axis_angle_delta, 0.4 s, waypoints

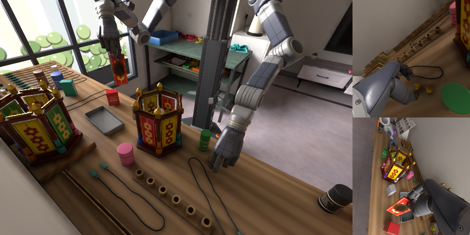R 529 -245 1052, 0 0 -100, 70 71 0, 0, tips 15 39 123, 23 50 125, 6 51 125, -10 43 56, -22 42 51. L 660 276 834, 0 -1 -100, -100 8 0, 38, tips 15 -20 124, 24 -73 125, 6 -73 126, -10 -40 66, -22 -39 60. Base. Camera 1035 294 1307, -69 -34 -64, -47 88 4

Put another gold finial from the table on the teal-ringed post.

right position: 0.0 0.0 0.0; thumb: 0.8 4.9 -3.6; index: -1.0 -3.3 -2.3; middle: -0.3 -2.8 -2.2; ring: 0.0 0.0 0.0; little: 0.1 -0.1 0.1
left position: 0.0 0.0 -0.3; rotation: 0.33 -0.82 0.47 0.2; gripper: 3.8; thumb: 0.0 0.0 0.0; index: 0.0 0.1 0.1; middle: 0.0 -0.1 0.0; ring: 0.0 0.0 0.0; little: 0.1 0.0 -0.1
base: 0.0 0.0 0.0
